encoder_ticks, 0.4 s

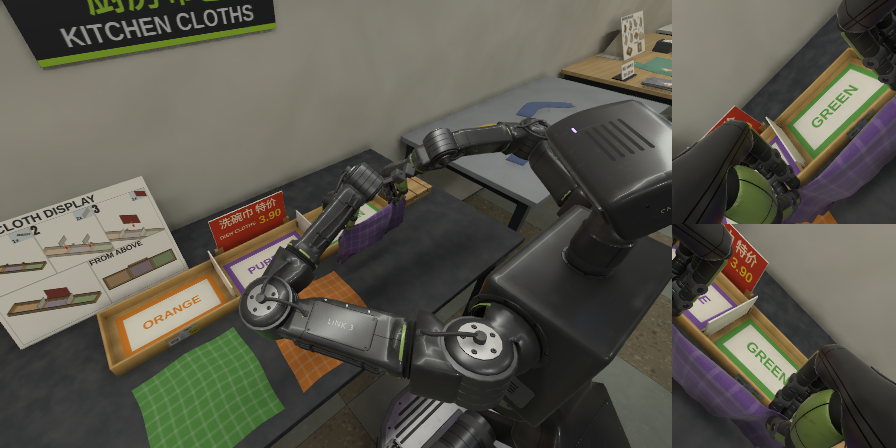R joints 97 35 -84 112 -114 82 -114, 487 -71 195, -1 1 -100, 98 21 -1, 0, tips 16 30 123, 20 45 124, 4 45 124, -12 46 122, -28 49 109. L joints 84 37 -67 115 60 -92 61, 486 92 194, 0 0 -100, -98 18 0, 0, tips 15 -32 123, 21 -45 124, 4 -44 124, -12 -47 122, -27 -49 110. Torso joints 356. Base. Camera -18 491 764, 60 -44 -66, -60 -80 -2
3156,2450,1097,3327,755,2978,754,0,16,30,123,20,45,124,4,45,124,-12,46,122,-28,49,109,3000,2466,1281,3351,2729,1000,2738,0,15,-32,123,21,-45,124,4,-44,124,-12,-47,122,-27,-49,110,356,0,0,2048

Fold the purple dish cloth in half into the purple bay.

3157,2453,1097,3329,755,2979,752,0,16,37,122,20,41,122,4,44,124,-12,46,122,-28,49,109,3002,2461,1280,3349,2728,998,2740,0,16,-38,121,20,-41,123,4,-44,124,-12,-48,122,-27,-49,109,356,-4,105,2054
